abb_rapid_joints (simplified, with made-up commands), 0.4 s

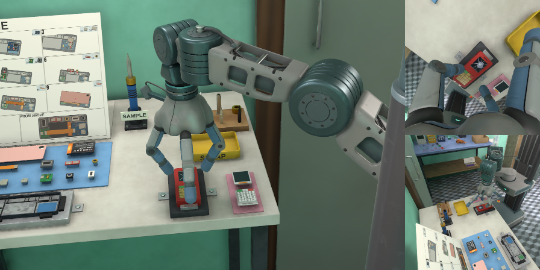R joints 44 -94 48 42 32 90 117, 528 235 73, 0 0 -100, -17 -99 0, 53, tips 0 -36 157, 124 0 138, 0 36 157, -124 0 138. Torso joints 458. Base. Camera -378 407 705, 83 -19 -52, -25 -97 -4
MoveAbsJ [44.4,-94.1,48.2,41.6,31.9,90.3,117.3], v10, fine, tool0;
g_MoveTo 53.2;
Set_thumb [0.0,-36.4,157.0];
Set_index [124.2,0.0,138.0];
Set_middle [0.0,35.7,157.2];
Set_ring [-124.2,0.0,138.0];
Set_torso [458.0];
Set_base [0.0,0.0,0.0];

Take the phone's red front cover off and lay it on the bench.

MoveAbsJ [49.2,-99.1,54.5,35.2,33.3,90.3,116.2], v80, fine, tool0;
g_MoveTo 53.6;
Set_thumb [0.0,-36.6,157.0];
Set_index [124.5,0.0,138.5];
Set_middle [0.0,36.1,157.3];
Set_ring [-124.5,0.0,138.4];
Set_base [0.2,0.0,0.0];
